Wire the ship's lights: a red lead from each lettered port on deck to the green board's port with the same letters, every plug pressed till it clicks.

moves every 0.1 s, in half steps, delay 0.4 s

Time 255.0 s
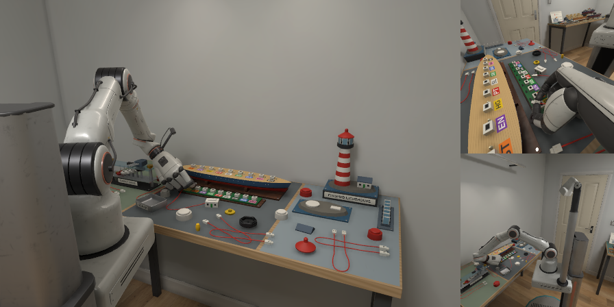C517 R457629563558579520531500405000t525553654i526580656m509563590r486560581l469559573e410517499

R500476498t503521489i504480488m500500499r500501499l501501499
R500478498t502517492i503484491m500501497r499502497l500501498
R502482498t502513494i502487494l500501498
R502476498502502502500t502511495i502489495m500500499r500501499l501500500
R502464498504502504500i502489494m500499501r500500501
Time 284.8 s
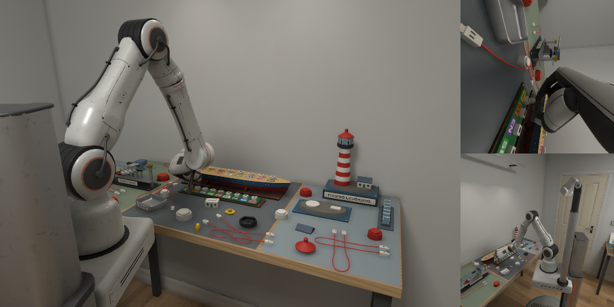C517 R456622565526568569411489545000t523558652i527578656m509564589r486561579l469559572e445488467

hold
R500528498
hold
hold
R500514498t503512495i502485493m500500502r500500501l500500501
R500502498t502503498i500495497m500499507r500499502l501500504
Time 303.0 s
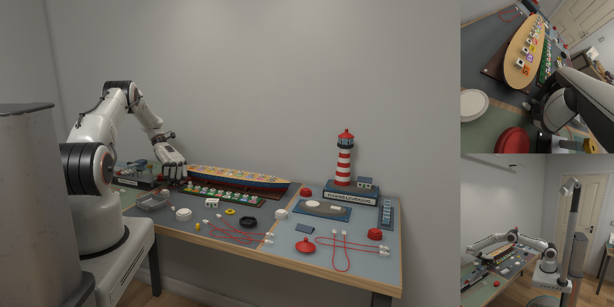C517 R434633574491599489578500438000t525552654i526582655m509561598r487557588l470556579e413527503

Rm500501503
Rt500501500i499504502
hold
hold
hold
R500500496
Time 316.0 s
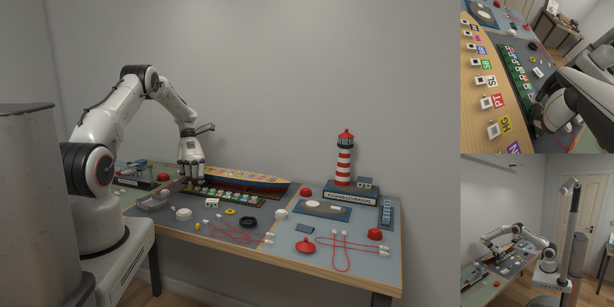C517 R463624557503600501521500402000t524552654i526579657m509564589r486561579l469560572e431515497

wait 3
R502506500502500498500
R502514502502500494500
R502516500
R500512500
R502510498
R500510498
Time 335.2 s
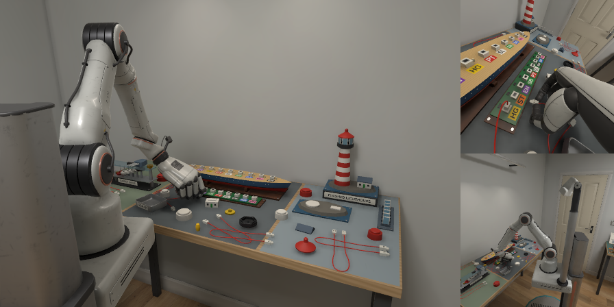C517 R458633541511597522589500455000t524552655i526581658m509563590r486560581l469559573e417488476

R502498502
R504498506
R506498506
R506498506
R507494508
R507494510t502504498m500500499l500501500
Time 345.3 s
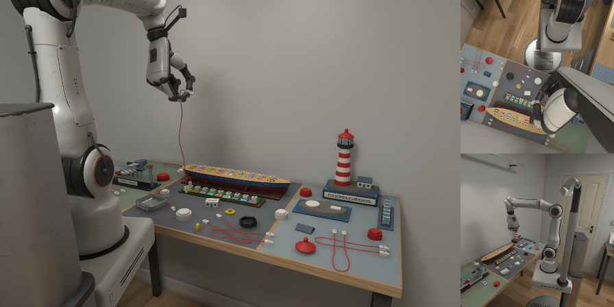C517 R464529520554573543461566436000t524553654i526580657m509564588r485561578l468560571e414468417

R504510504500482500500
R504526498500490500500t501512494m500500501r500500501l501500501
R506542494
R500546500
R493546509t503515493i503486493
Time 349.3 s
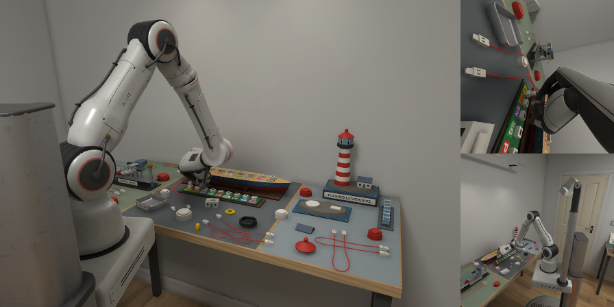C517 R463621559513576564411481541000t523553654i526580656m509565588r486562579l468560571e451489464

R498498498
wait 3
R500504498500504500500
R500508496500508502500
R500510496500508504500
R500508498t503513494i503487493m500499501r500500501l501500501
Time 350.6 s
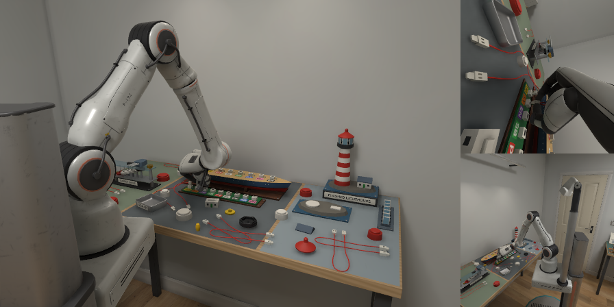C517 R463623559515576563413479545000t524553654i526580656m509565588r485561579l468560571e451490465

R498502502t503515493i503486492
R498502500t504517491i504483491
R500502498t504520490i504481489
R498508496500500498500t504523488i500480488
Rt506524486i497478486
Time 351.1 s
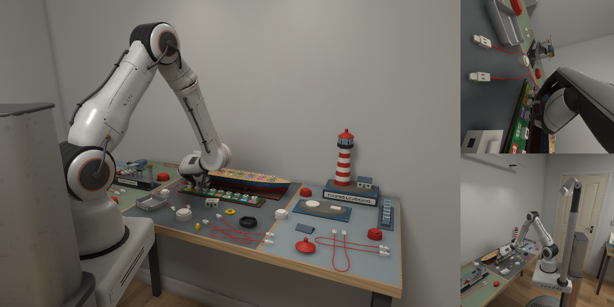C517 R463624559514576563414479545000t523553654i526580657m509564589r485561579l468560572e452490465

Rt507526485i504476484
hold
hold
R500502500
R500504500500502502500
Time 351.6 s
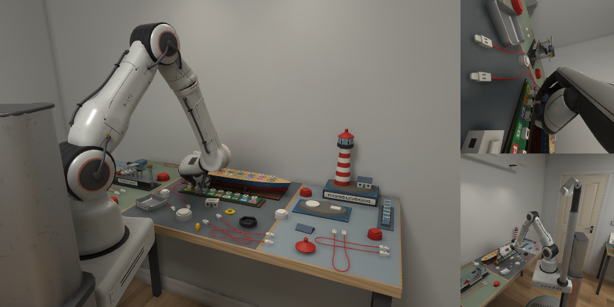C517 R463624559515576564413479545000t522553654i527579656m509564589r485561579l468560572e452490465

R500506500
R500508500
R500510500
R500512500
hold
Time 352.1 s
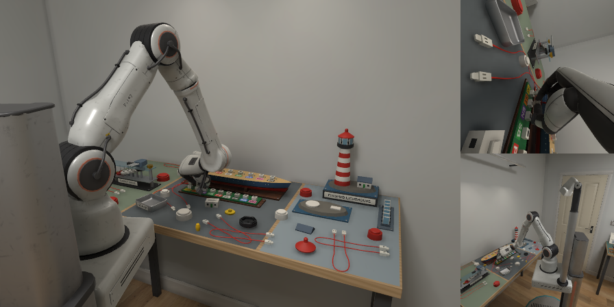C517 R463625559515576564414478546000t521553654i526580656m509564589r485561579l468560572e452491466

hold
R500506500t507523488i505478487m500500501r500500501l501499501
R500502500t505512494i503489493m500498507r500500504l502497504
R500500500t503499499i500502499m499501510r501495508l501498506
Rt503494500i499507500m499499513r501495509l501498507
R498502498t502493501i498507501m500498507r500498509
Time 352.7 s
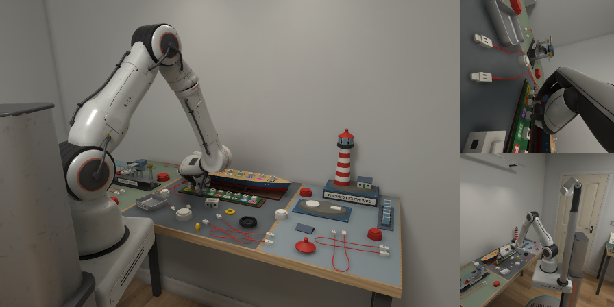C517 R463625559514576564414477546000t521553654i526580656m509564589r485561579l468560572e453491466

R498498498502500498500i498506501m500498506
R496490500503500490500t500498501i498506502m500500503r500500503l500500502
R496484500505500482500t500501500r500500502l500500502
R494480500506500477500t500501500l500500503
R494478500506502479500l501500502
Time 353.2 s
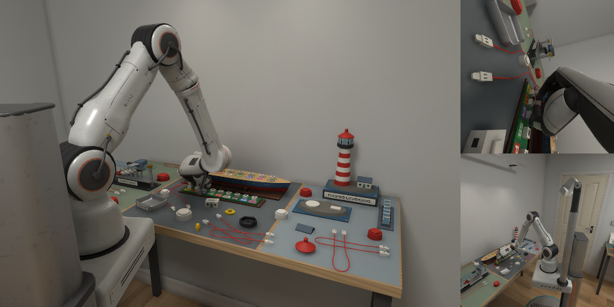C517 R463625559514576564414478546005t524547654i526584655m509561603r486557591l469556581e452491466

R498486498505502488500i500499500
Ri500497500l501500501
hold
Ri500498499
Rt500502500i501496499
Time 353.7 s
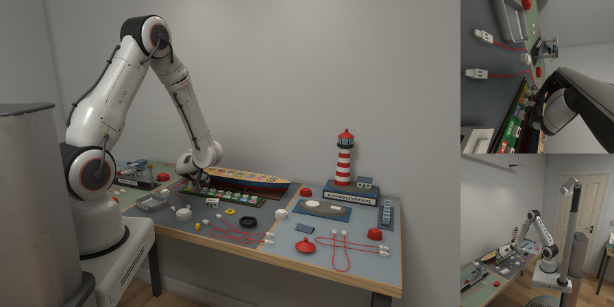C517 R463620559526569567412490545008t524547655i525589657m509562605r486557594l470556584e447486463

R504498498t500504500i501494500
R508498497t500504500
Rt500504500i500495500
Rt500503500i501494500
Rt500503500i501494500
R498500500t500504500i501494500
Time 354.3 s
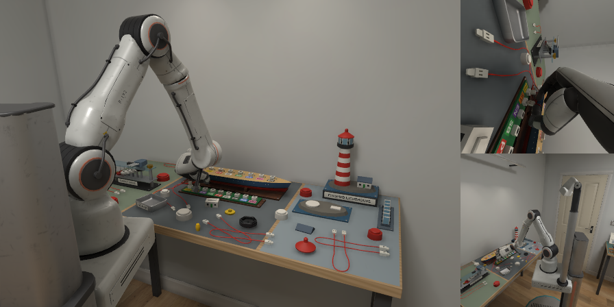C517 R463620559527569567411490545003t524549655i526584657m509561605r486557594l470556585e447486462

R498502500t500503498i500496497r500500499
R498506498t502511494i502489493m500500497r500500496l500500497
R496506498t503518491i504482489m500499495
R494508498t503520490i504480488m500500495r500500496l501501496
R494508498m500500495r500500496l501501496
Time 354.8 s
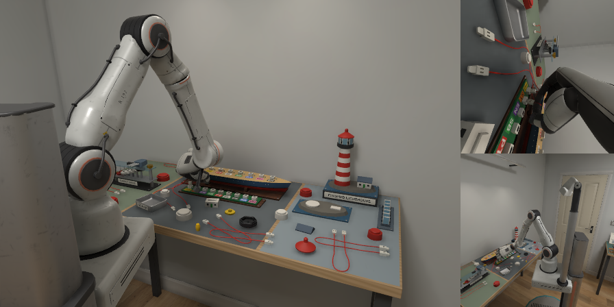C517 R464620559527569567411490545000t524552656i527577658m509561605r486557594l470556585e447486462

R496510496m500500495r500500496
R500512496m500500496r500501496l500501497
R497516492t503517491m500500496r500501496l500501497
Rm500500496r500501496l500501497
R498518494m500500496r499501496l500501497
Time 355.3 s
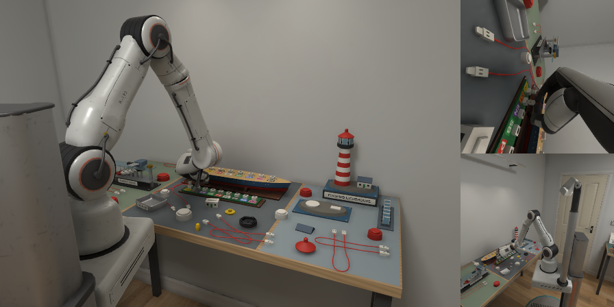C517 R463621560527569568412490546000t523554655i526576657m509561599r486557589l470557580e447486463

hold
Rm500502498r499502498l500501498
hold
Rm500502498r500502498
R500518496
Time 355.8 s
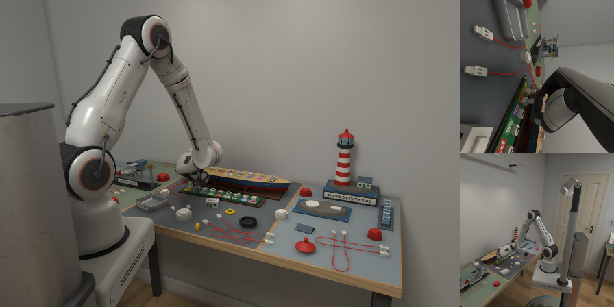C517 R464620560527568568412489546000t524557654i527574656m509561592r486558582l469558575e447486463

R502518498
R500522498
R498524496
R498526494
R497528492
hold
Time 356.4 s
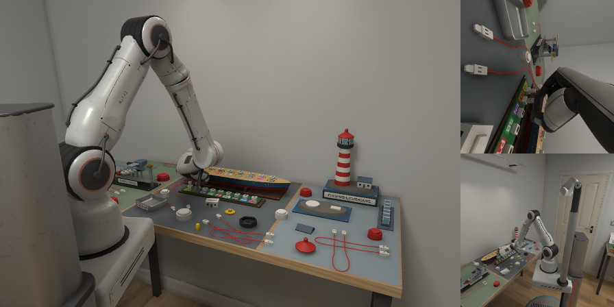C517 R464621560527569568412489546000t525557654i527573655m509564589r486560580l469560573e447487463

hold
R498514494t502514492i503485492m500500501r500501500
R498504496t501506496i501494497m500500503r500500504l501499502
R498496500t500495500i499507501m500498511r500498505l501498506
Rt500490501i498513502m500498509r500497511l501498506
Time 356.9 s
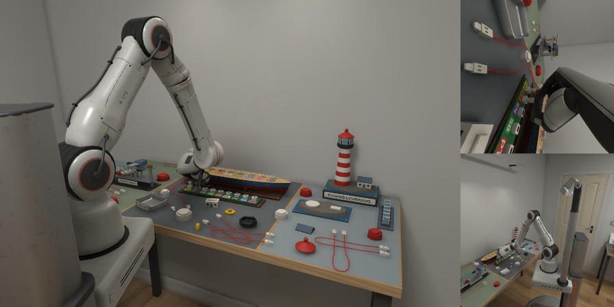C517 R464621561527569568412489546000t525557654i527573655m509564589r486560580l469560573e448487464

Rt500489501i498514502r500498506
Rt500494501m499500503l500499502
R498498496i500502500m499500503r500500503l500499502
R496498494i500499500m500500503l500500502
R494496494502500498500m500500503r500500503l500500502
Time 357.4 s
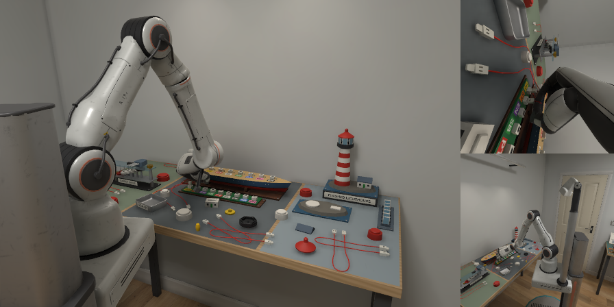C517 R464621560527569567411490545000t525553654i526580656m509562598r486558586l469557578e447487463

R494496494m500500503r500500502l501500502
Rm500500503l501500502
Rl501500502
Rl500499502
hold
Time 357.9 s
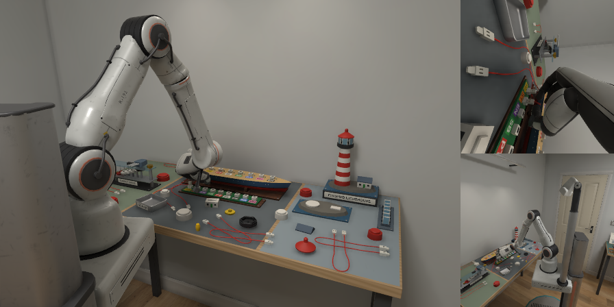C517 R463621560527568568411490545007t524547655i525587657m509562602r486557592l469557581e447486463

Rt500503500i500497500
R500502498t500505500i501495500
R500504498i501495500
Rt500503500i501495500
R500500500t500503500i500495500
Rt500503500i500495500
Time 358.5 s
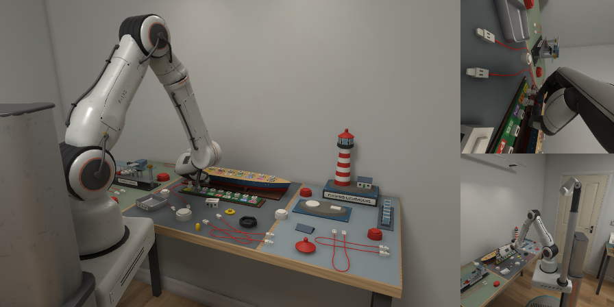C517 R463620559527568568411491545004t525548655i525585657m509561605r486557594l469555585e447486462

R498502498t500503500i500494500
Rt500499500i500499500
R500504498t501507496i502492495m500500498r500500498l501500498
R500508498t502515493i503485491m500500496r500500496l501501496
R500512498t503520490i504480488m500500495r500500496
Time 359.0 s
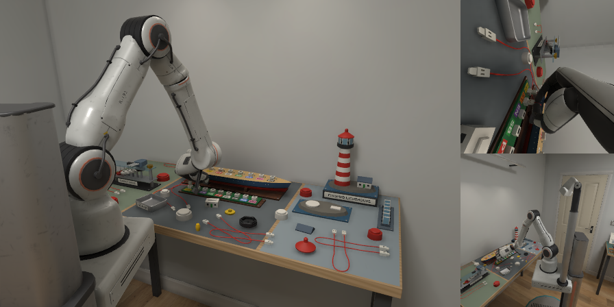C517 R463621559527568568411491545000t524553655i526578658m509561605r486557594l469555585e447486463

R502514496m500500495r500500496l501501496
R502516496m500500495r500500496l501501497
Rm500500496r500500496l501501497
Rm500500496r499501496l500501497
Rm500500496r499501496l500501497
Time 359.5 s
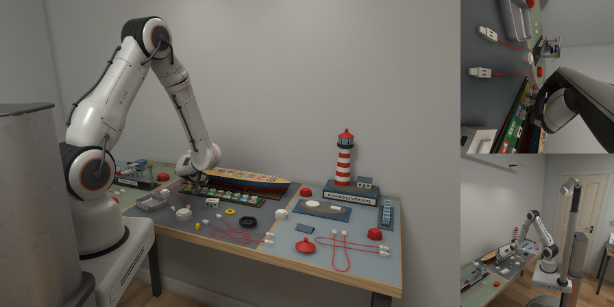C517 R463622560527568568411490545000t523555654i526578658m509562600r486557590l470556581e447487464

Rm500500496r500501496l500501497
Rm500501496r500501497l500501497
R500516496
Rm500502498r499502498l500501498
R500520496
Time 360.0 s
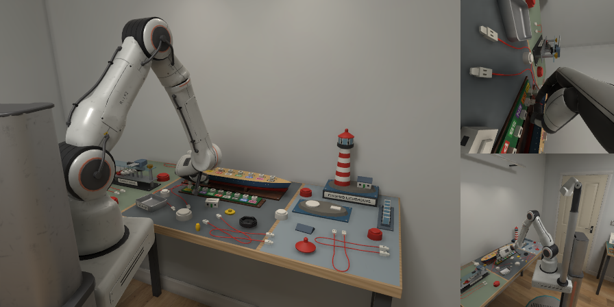C517 R463622560527568568412490546000t523555654i526579658m509562593r486558583l470558575e448487464

hold
R500520496
Rr500502499
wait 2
R500510496t504516492i504482489m500500501r500500501l501499501
R500502496t503507496i502492493m500498507r500499502l502497504
Rt502496499i500503497m500498509r500498507l501498507
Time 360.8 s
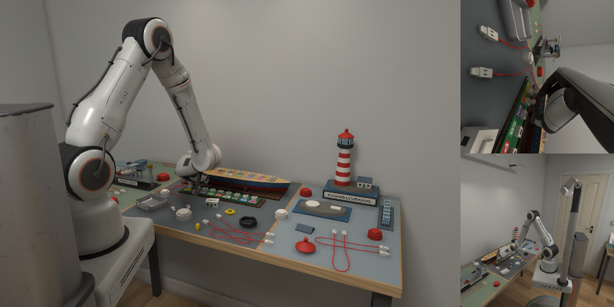C517 R463622560527568568412489546000t523555654i526579658m509564589r486561579l469560572e448488464

R500502496t501492500i499507498m499499513r500497508l501498507
Rt501491501i499508500
Rt500495501i499507501m500500506r500500503l500499502
R498496500m500500502r500500503l500500502
R498494498t500501500r500500503l500500502
R498492498t500501500r500500503l500500502
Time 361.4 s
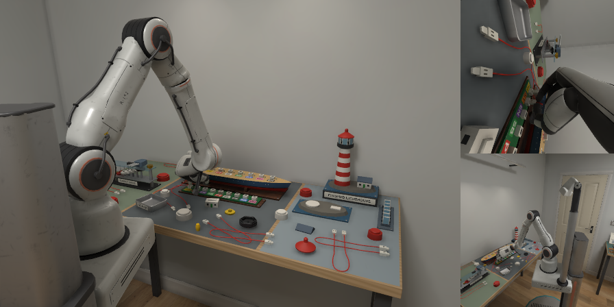C517 R463623559527568568411490545000t524551653i526582656m509562599r486559586l470557579e448487464

R500494498r500500503l500500502
Ri500498500r500499502l501500502
R500498498
hold
hold
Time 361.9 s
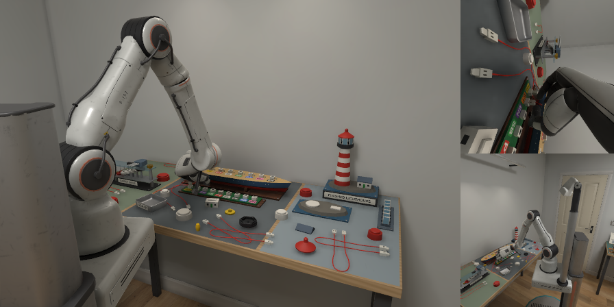C517 R463622559527568568411491545007t524547654i525588656m509562605r486558592l469556582e447487463

R497480492502500500500t500501500i500498500
R495456486504500498500t501503498i501496498m500500499r500500499l500500499
R492432481507498491500t500501500i500498500m500500501r499500500l500499500
R490420475511494485500t501504498i501495498m500500499r500500499l500500499
R490418469518482471500t500500501i500500501m500501501r500500501l500500501
R491428467521470458500t500504499i500496498m500501499r500500499l501500499
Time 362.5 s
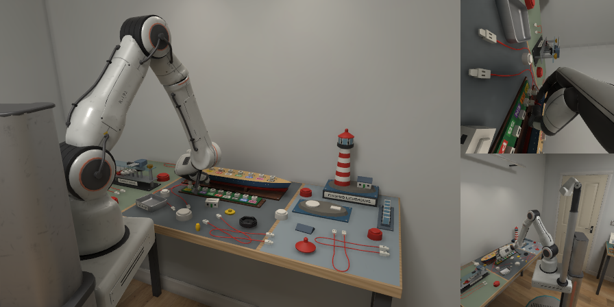C517 R463620559527568568411490545006t524547654i525587657m509561605r486557594l470556584e446486462

R494450470522464450500t499498501i499502501m500500501r500500501l501500501
R498472476522462448500
R501488482520460450500t500497501l500500501
R501492482520458450500
R503494484522458450500
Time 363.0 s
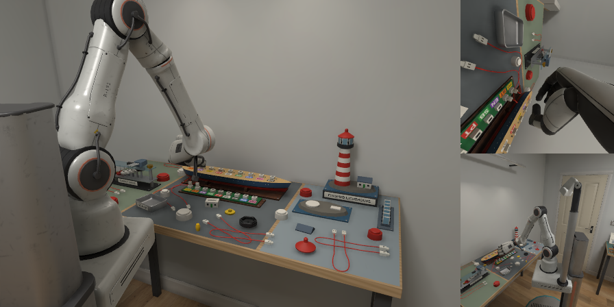C517 R461599552531552580406505533001t525551654i526583656m509562605r486557593l470556584e436475447

R503496484522458452500
R505500484524458452500
R505500484527458454500
R505500486527458454500
R505500486527460456500
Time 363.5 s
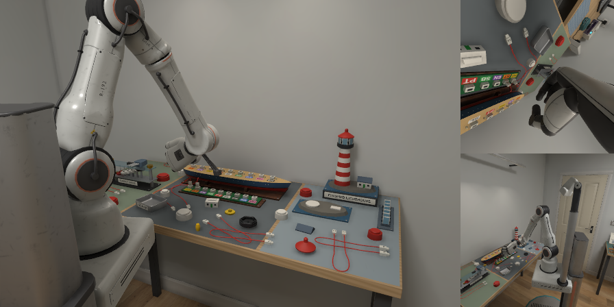C517 R459593548514521597412547503004t524549654i525585656m509562605r486557594l470556585e437474443

R507500487529458458500
R505502490529458458500
R505502490531458457500
R505502490533458459500
R507502491533456461500
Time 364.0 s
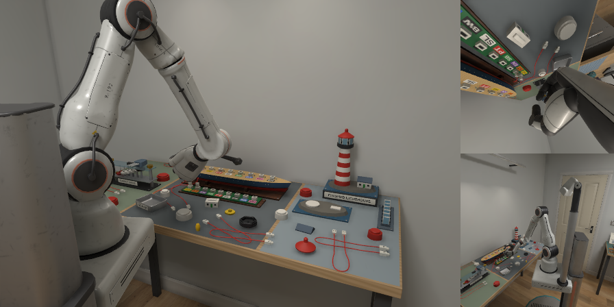C517 R458591544478498598444582489004t525548654i525585656m509562605r486557594l470556585e443477445

R506502494533456461500
R506500494533456463500
R504500494533456463500
R504500496533454463500
R504500496535454465500
